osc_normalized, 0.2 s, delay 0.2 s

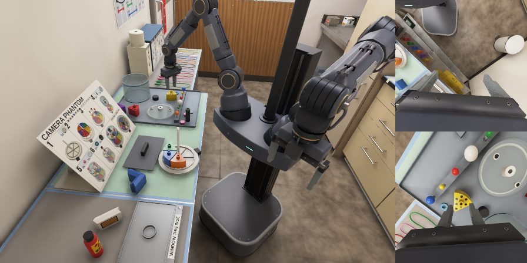R 163 -571 96, 0 0 -100, 100 7 0, 39. L 397 323 308, 0 0 -100, 0 100 0, 110. Base. Camera 854 459 758, -52 -58 -63, -76 64 4

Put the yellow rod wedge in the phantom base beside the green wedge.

[0.002, -0.001, -0.088, 0.001, 0.002, -0.014, 0.50, 0.000, 0.000, 0.000, 0.000, 0.000, 0.000, -1.00, 0.000, 0.000, 0.000]
